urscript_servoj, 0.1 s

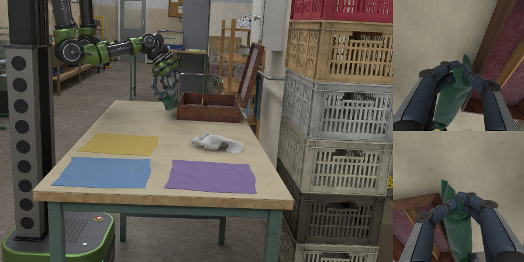R joints -31 1 101 -24 -70 -141, 483 -27 964, 0 0 -100, -99 10 0, 0, tips 0 -8 144, 12 5 147, -12 7 147. L joints -8 -5 107 -11 -64 -163, 499 181 965, 0 0 -100, 99 14 0, 0, tips 0 9 146, 12 -6 147, -12 -7 147. Torso joints 785. Base. Camera 658 -1931 1286, 0 97 -25, 100 2 5
servoj([-0.5456, 0.0160, 1.7688, -0.4246, -1.2233, -2.4649]) # right
rq_move(255) # right
set_thumb([0.000, -0.008, 0.144]) # right
set_index([0.012, 0.005, 0.147]) # right
set_middle([-0.012, 0.007, 0.147]) # right
servoj([-0.1405, -0.0799, 1.8743, -0.1943, -1.1200, -2.8389]) # left
rq_move(255) # left
set_thumb([0.000, 0.009, 0.146]) # left
set_index([0.012, -0.006, 0.147]) # left
set_middle([-0.012, -0.007, 0.147]) # left
set_torso([0.785])
set_base([0.000, 0.000, 0.0000])

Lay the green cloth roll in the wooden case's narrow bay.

servoj([-0.5935, 0.0705, 1.7005, -0.4338, -1.2150, -2.4345]) # right
set_thumb([0.000, 0.008, 0.136]) # right
set_index([0.012, -0.010, 0.140]) # right
set_middle([-0.012, -0.008, 0.140]) # right
servoj([-0.0744, -0.0767, 1.8650, -0.2104, -1.1155, -2.8261]) # left
set_thumb([0.000, -0.012, 0.135]) # left
set_index([0.012, 0.010, 0.139]) # left
set_middle([-0.012, 0.010, 0.139]) # left
